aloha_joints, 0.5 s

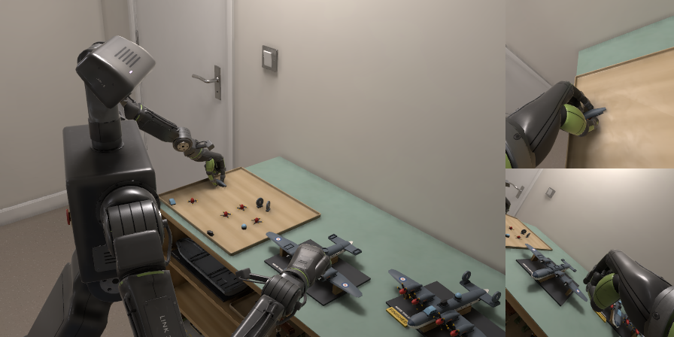R joints 3 51 -19 125 65 -25 -14, 440 -134 159, 45 46 -76, 55 53 65, 0, tips 21 44 80, 18 48 124, 6 44 74, -10 40 66, -22 38 59. L joints 56 89 -95 80 73 -12 52, 414 611 21, 18 -19 -97, -81 -59 -3, 8, tips 15 -30 124, 15 -62 126, 6 -44 74, -10 -40 66, -21 -39 59. Torso joints 460. Base. Camera -28 -1123 969, 28 85 -45, 95 -31 1
[0.981, 1.548, -1.650, 1.405, 1.266, -0.214, 0.912, 0.08, 0.015, -0.030, 0.124, 0.015, -0.062, 0.126, 0.006, -0.044, 0.074, -0.010, -0.040, 0.066, -0.021, -0.039, 0.059, 0.055, 0.892, -0.332, 2.186, 1.130, -0.433, -0.242, 0.00, 0.021, 0.044, 0.080, 0.018, 0.048, 0.124, 0.006, 0.044, 0.074, -0.010, 0.040, 0.066, -0.022, 0.038, 0.059, 0.460, 0.000, 0.000, 0.000]

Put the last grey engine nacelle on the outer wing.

[0.981, 1.548, -1.650, 1.405, 1.266, -0.214, 0.912, 0.00, 0.016, -0.035, 0.123, 0.017, -0.053, 0.124, 0.006, -0.044, 0.072, -0.010, -0.040, 0.064, -0.021, -0.039, 0.058, 0.055, 0.892, -0.332, 2.186, 1.130, -0.433, -0.242, 0.00, 0.021, 0.044, 0.080, 0.017, 0.047, 0.125, 0.006, 0.044, 0.075, -0.010, 0.040, 0.066, -0.022, 0.038, 0.059, 0.460, 0.000, 0.000, 0.000]
